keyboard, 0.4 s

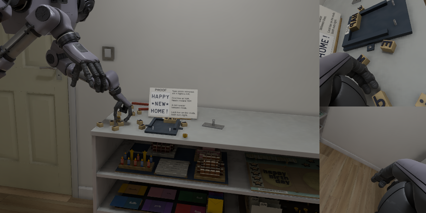R -222 213 1016, 0 100 0, 91 0 -42, 96, tips 15 -12 123, 26 105 124, 5 106 125, -16 106 122, -40 102 103. L -188 517 1647, -22 97 -7, -91 -23 -34, 40, tips 15 -20 124, 23 -74 126, 5 -74 125, -11 -40 66, -27 -38 59. Base. Camera 558, 1 26 97, 100 -4 0

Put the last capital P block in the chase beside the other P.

L> f17 x11 thumb 0 -6 0 index -1 6 0 middle 0 5 0
